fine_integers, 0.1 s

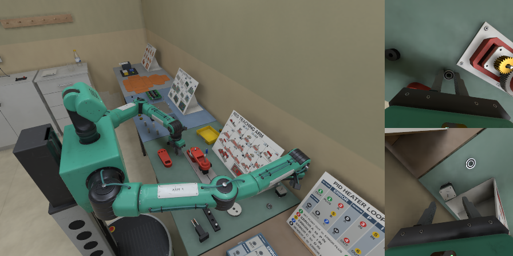R 836 -348 887, 7 18 -98, -92 40 0, 67. L 475 181 814, 0 0 -100, 34 -94 0, 27. Base. Camera 183 -775 1713, 32 75 -58, 91 -42 -4
83582,-34800,88737,-16301,24893,1654,6676,47485,18082,81441,-30917,-5444,10,2716,0,0,0

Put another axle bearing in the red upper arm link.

83604,-34789,88723,-16299,24892,1656,6676,47481,18074,81819,-30897,-5511,21,92,0,2,5
